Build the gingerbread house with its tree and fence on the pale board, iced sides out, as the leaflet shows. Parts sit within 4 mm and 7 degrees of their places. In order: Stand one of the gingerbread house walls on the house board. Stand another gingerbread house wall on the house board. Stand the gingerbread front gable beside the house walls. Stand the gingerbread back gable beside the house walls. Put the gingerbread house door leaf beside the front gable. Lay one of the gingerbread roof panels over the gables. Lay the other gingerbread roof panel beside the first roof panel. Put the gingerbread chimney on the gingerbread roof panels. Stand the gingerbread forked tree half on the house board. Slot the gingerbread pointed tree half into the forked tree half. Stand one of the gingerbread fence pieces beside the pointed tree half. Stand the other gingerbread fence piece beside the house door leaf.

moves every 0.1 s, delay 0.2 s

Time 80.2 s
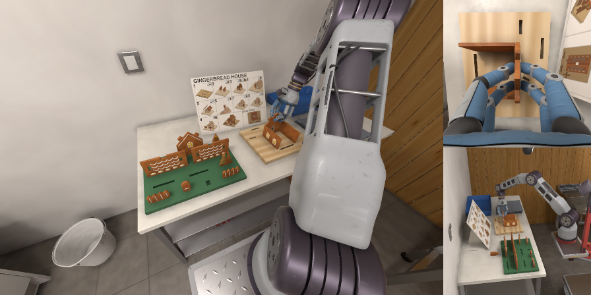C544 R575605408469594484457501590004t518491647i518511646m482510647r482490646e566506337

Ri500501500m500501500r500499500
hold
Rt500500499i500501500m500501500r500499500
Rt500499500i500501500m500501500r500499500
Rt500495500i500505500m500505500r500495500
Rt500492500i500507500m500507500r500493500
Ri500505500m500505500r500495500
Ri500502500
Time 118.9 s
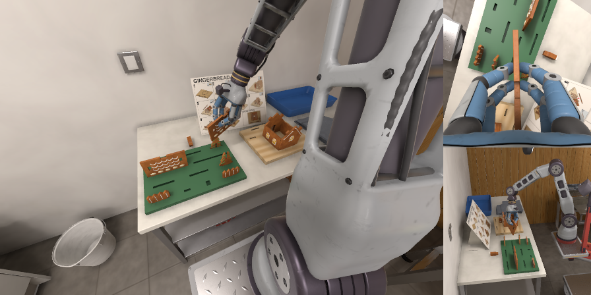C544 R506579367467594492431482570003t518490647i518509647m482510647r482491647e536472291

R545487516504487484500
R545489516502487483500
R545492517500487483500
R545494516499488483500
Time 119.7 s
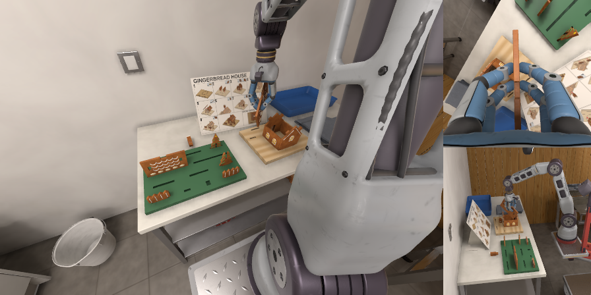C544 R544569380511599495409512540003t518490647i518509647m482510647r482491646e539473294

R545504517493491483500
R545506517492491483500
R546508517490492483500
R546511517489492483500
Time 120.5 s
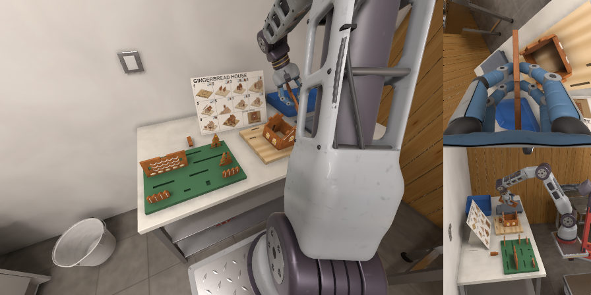C544 R582572392555581482418557508003t518490647i518509647m482510647r482491646e542484317

R513540505484492490500
R502538500485491492500
R492533497488492494500
R490525495492494496500
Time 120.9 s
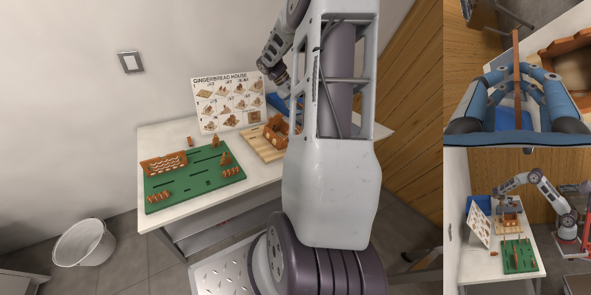C544 R595585396570566473429569487003t518490647i518509647m482510647r482491646e544495331

R492514496496497498500
hold
Rt500511495i500486494
hold
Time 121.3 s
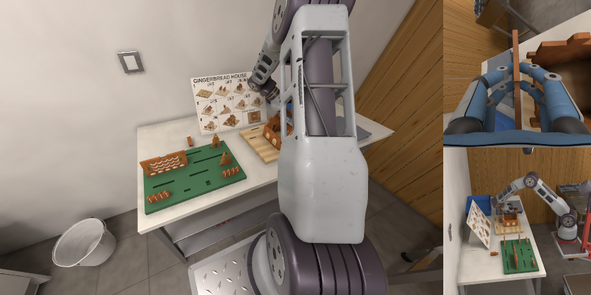C544 R592595394576558471435571471003t518490647i518509647m482510647r482491646e541501337

hold
R498503500
R497506499500501500500
R496506498
R496504498
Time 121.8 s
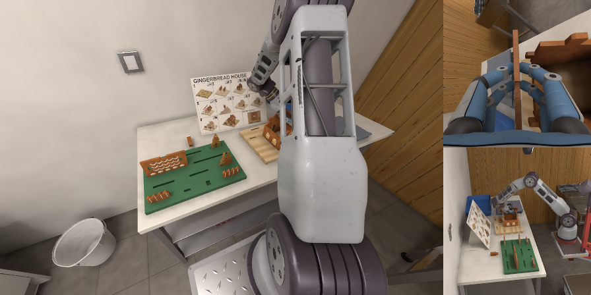C544 R591596394576558471435571472003t518491647i518509647m482510647r482491646e541501337

R496504498
R496505499
R498503499
hold
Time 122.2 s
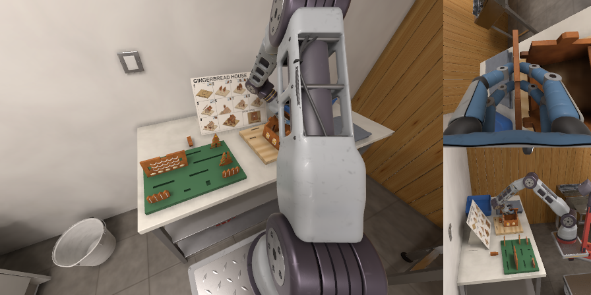C544 R590598394576558470435571472003t518491647i518509647m482510647r482491646e540502338

hold
hold
R499500500
R498501499
hold
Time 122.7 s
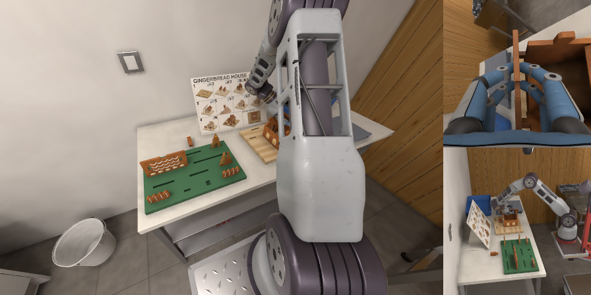C544 R589599393576558470435571472003t518491647i518509647m482510647r482491646e540502338

R499501500
Rm500486493r500513494
hold
hold
R498501499
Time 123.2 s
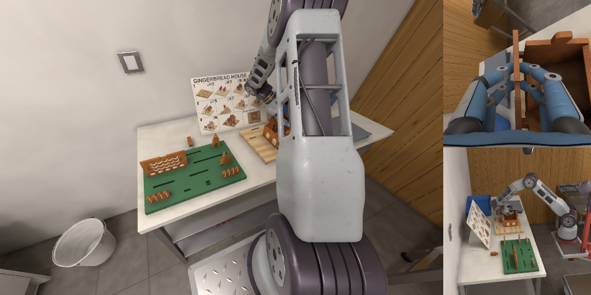C544 R589599393576558470435571472003t518491647i518509647m482510646r482491646e540502338

R497503498
R496504498
R496504498
R497503499
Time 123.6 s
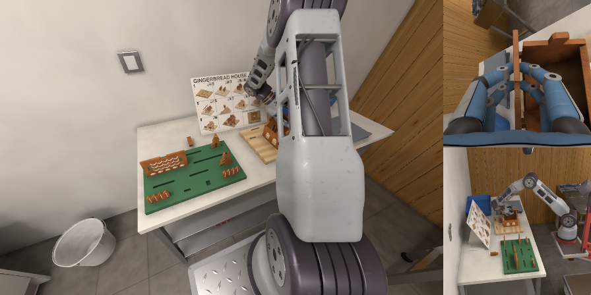C544 R588600393576558470435571472003t518491647i518509647m482510646r482491646e540502338

hold
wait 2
Rt500505497i500493497m500493497r500507497
Rt501500500i500499500m500499500r500501500
Rt500499500i500501500m500501500r500499500
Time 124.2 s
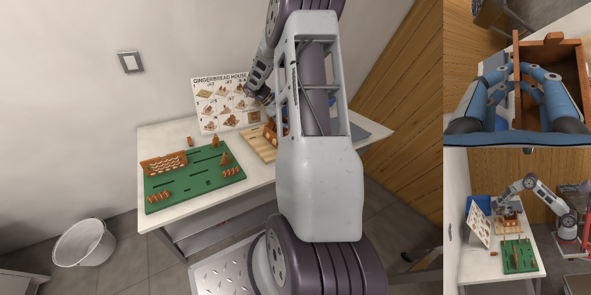C544 R587601392576558470435571472004t518490647i518510647m482511647r482490647e539503339

hold
Rt500499500i500501500m500501500r500499500
Ri500501500
Rt500495500i500505500m500504500r500495500
Rt500494499i500507499m500507499r500493499
Rm500506500r500494500
Rm500503500
Rt500499500i500501500
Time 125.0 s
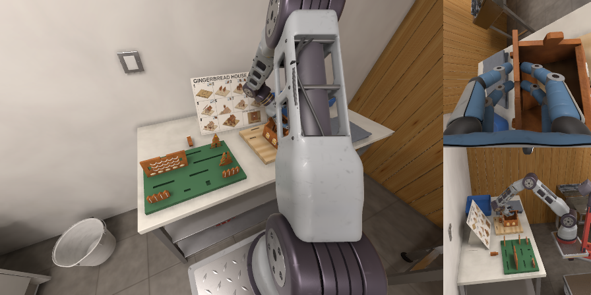C544 R587601392576558470435571472015t518484647i518515647m482515647r482485647e539503339

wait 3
R494494497
R488487494
R481480492
R479476490
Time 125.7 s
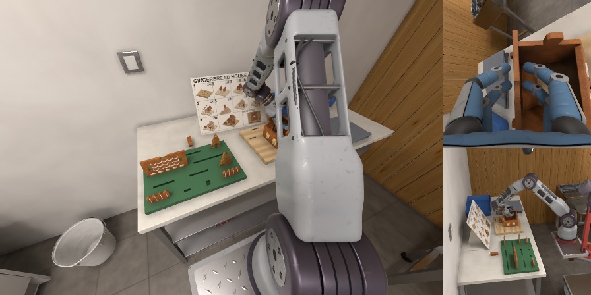C544 R586600392576558470435571472020t518482646i518518647m482518646r482482647e539502338

R478468490504503504500
R481463491508507508500
R482461492510510511500
R482463492510511512500
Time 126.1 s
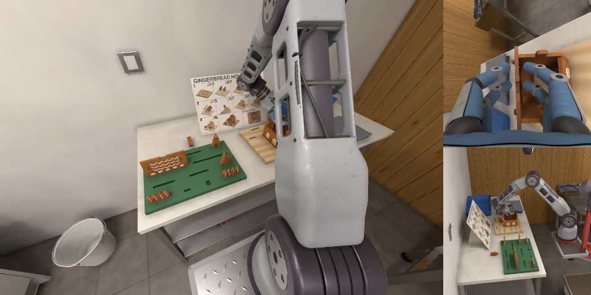C544 R578591389575560471434570474020t518482646i518518647m482518647r482482647e535495331

R480465492509511514500
R478468491509510515500
R476471491508510516500
R474474490507510517500
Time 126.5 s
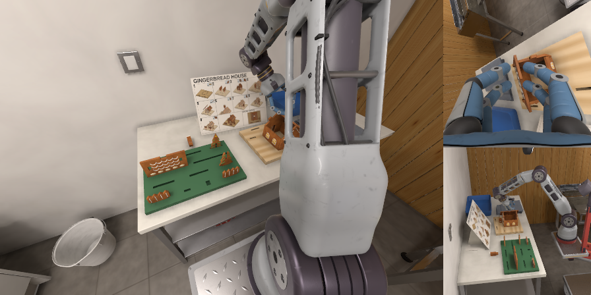C544 R570576386559575471421560494020t518482646i518518647m482518646r482482647e536486319

R472478490506509518500
R470481489505508518500
R469485489503508518500
R468489489501508518500
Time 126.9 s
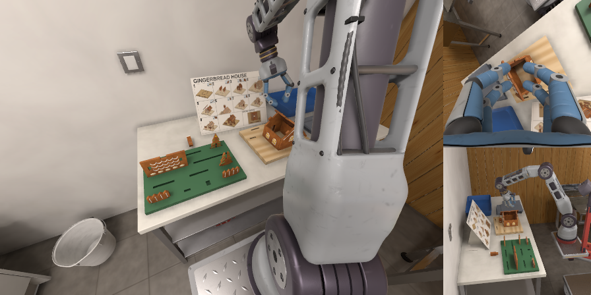C544 R559566382537589473409541511020t518482646i518518647m482518647r482482647e538479309

R468492489500508519500
R469494488499508519500
R469496489498508519500
R469498490497508519500
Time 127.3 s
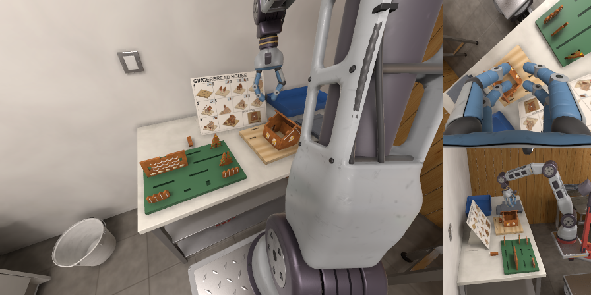C544 R545561378510596474404517523020t518482646i518518647m482518647r482482647e539476302

R469501490496508519500
R470503490495508519500
R470505490494507518500
R471506491493507518500
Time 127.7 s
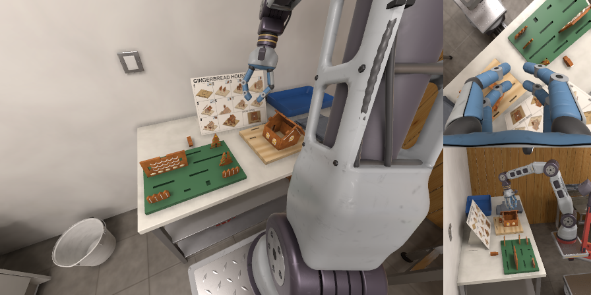C544 R532560373482594471406493533020t518482646i518518647m482518646r482482647e540475300

R472508491492508518500
R473509491491508517500
R473511491490508516500
R474512492489508516500
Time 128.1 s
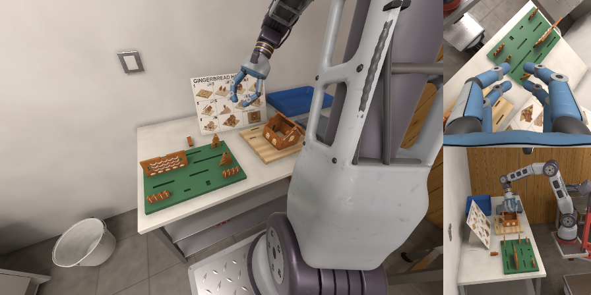C544 R519562369457584466414473545020t518482646i518518647m482518647r482482647e541476302

R475514492489508516500
R475515492488508515500
R475516492488508514500
R476517492487508513500
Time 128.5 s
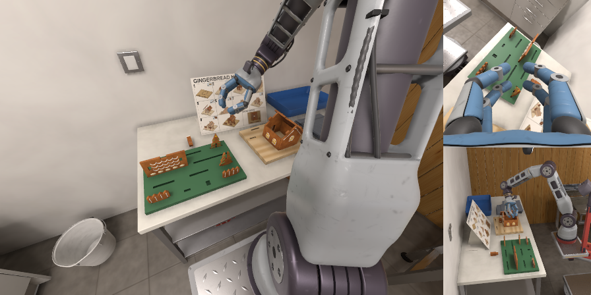C544 R507566366436566462427463558020t518482646i518518647m482518646r482482647e542478307

R476518492487508513500
R477520493486508512500
R477521493485508511500
R478523493484508510500
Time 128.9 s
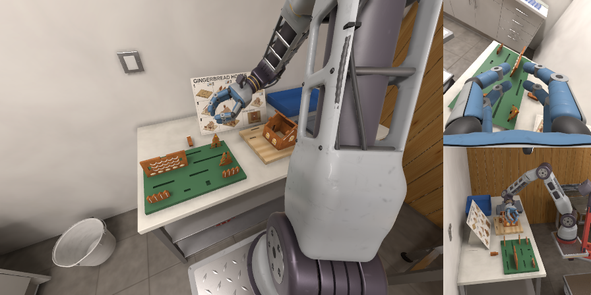C544 R497572363421546460442462572020t518482646i518518647m482518647r482482647e542483315

R478525492484509510500
R478527492484509509500
R478530492484508508500
R478534493484507506500
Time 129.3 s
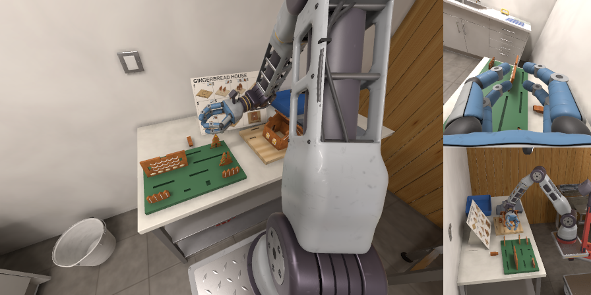C544 R487581360411525462456472585020t518482646i518518647m482518646r482482647e541490325

R479540494485504504500
R479544494488500502500
R484544495491497500500
R488540497493497499500
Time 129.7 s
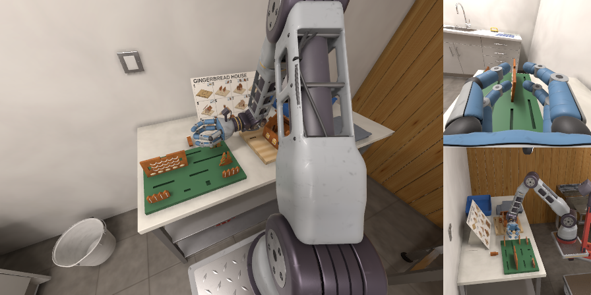C544 R478594357406508467467488594020t518482646i518518647m482518646r482482647e538502338

R494534499494498499500
R496527499495499500500
R499515499
R500506500
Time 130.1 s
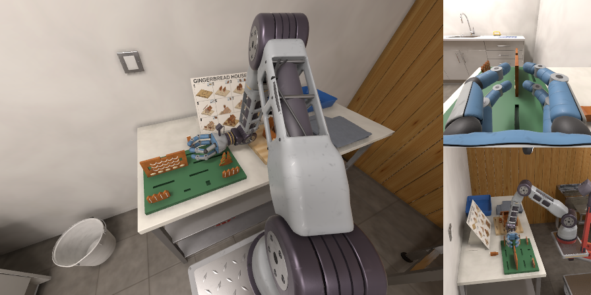C544 R473610356407504463463499593020t518482646i518518647m482518647r482482647e533517349

hold
hold
hold
R495501498
R489502496
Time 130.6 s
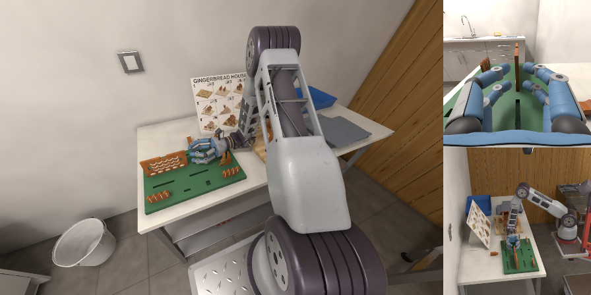C544 R473614356407503463463501593020t518482646i518518647m482518646r482482647e532521351

R485503494
R484504494
R487504495
R491503496
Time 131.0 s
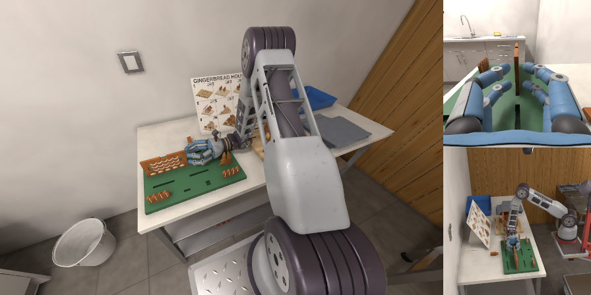C544 R469615354407503463463501593020t518482646i518518647m482518646r482482647e530521351

R496501498
hold
hold
Rt500501500i500498500m500498500r500502500
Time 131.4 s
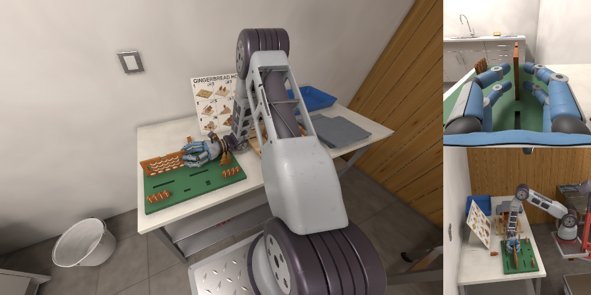C544 R465616353407503463463501593020t518482646i518518647m482518646r482482647e526522351

Rt500504500i500495500m500495500r500506500
hold
Rt500504500i500495500m500495500r500506500
Rt500504500i500495500m500495500r500506500
Rt500504500i500495500m500495500r500506500
Rt500504500i500495500m500495500r500501499
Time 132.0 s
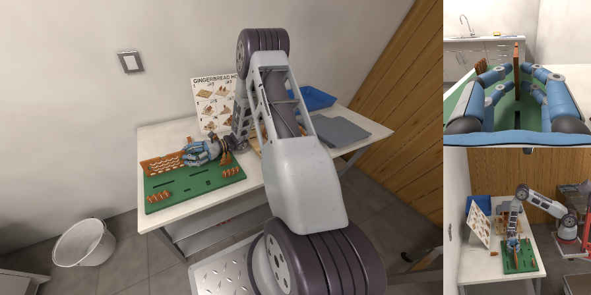C544 R465616353407503463463501593011t518486646i518513647m482513647r482488647e526522351

Rt500504500i500499500m500499500r500501499
Rt500503498i500493497m500493497r500509496
Rt500507497i500487494m500487494r500516494
Rt500510495i500482491m500482491r500521491
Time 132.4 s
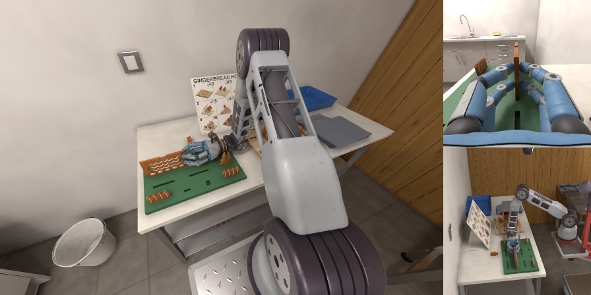C544 R465616353407503463463501593005t519489647i518511648m482510647r482489647e526522351

Rm500483492r500519491
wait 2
R500493500
R500486500
R501477500
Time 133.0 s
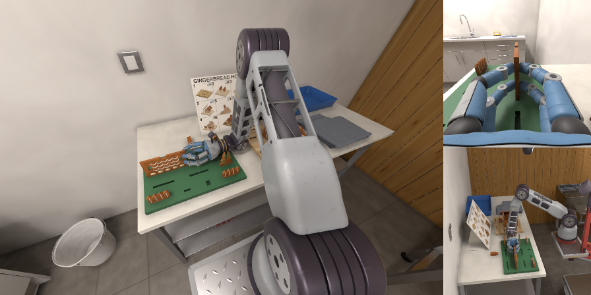C544 R465616353407503463463501593003t518490646i518509646m482509647r482491647e526522351

R504472501500499500500
R513467501
R523466503499500500500
R536469504498504500500
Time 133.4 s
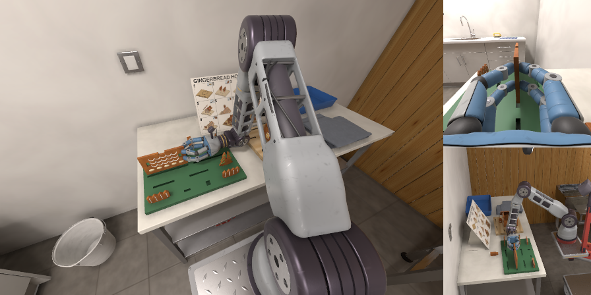C544 R466608353407504463463501593003t518490646i518509646m482509647r482491647e527515347

R546475506496509499500
R551481505493513499500
R550486505491516499500
R547490504490518500500
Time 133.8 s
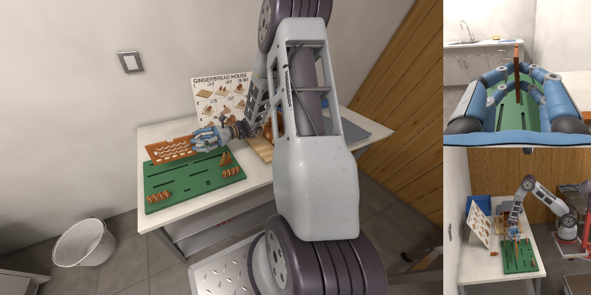C544 R479596354405504468468504595003t518490646i518509646m482509647r482491647e538504340

R545492504491518500500
R542494504491518501500
R541495504491517501500t500510495r500517492
R539495503490518502500
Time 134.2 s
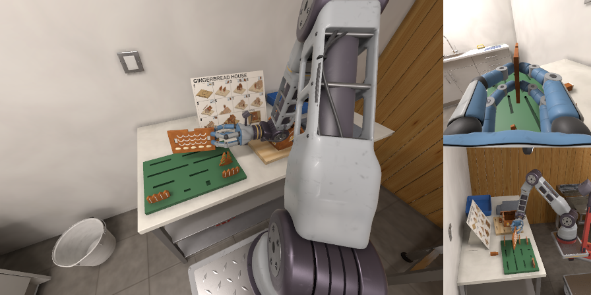C544 R498591357400502491491516598003t518490646i518509646m482509646r482491647e554499334

R539495503490518502500
R538496503491518503500
R537497503491517503500
R537497503491517504500
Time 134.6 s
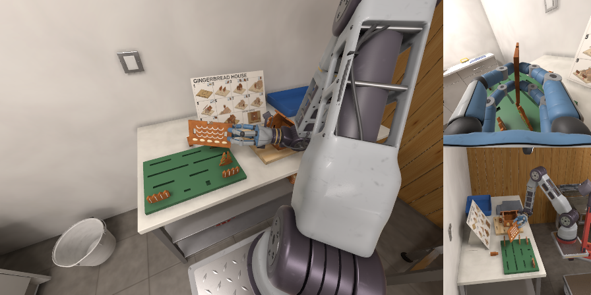C544 R515589359401501516516529594003t518490646i518509646m482509646r482491647e567496327

R537498504492518504500
R537498504492518505500
R537498504492518506500
R539499504493518506500
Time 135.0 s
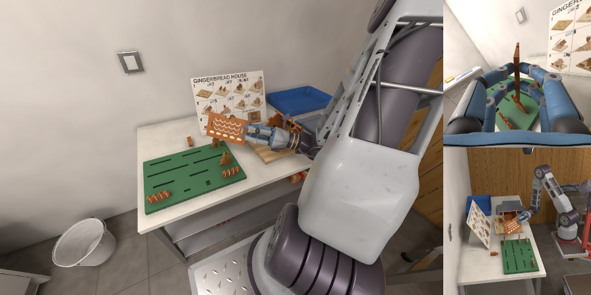C544 R530588360408499540536542584003t518490646i518509646m482509646r482491647e577495320

R539500504493518506500
R540500505493518507500
R541501506494518508500
R543504507494518508500
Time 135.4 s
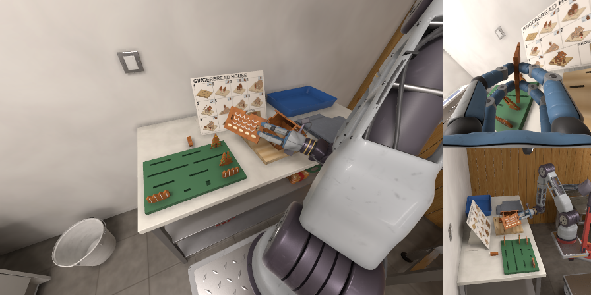C544 R546587363421498562551553567003t518490646i518509646m482509646r482491647e586495313

R543508508495517508500
R539512508496515507500
R534516509497513506500
R525518508498510504500
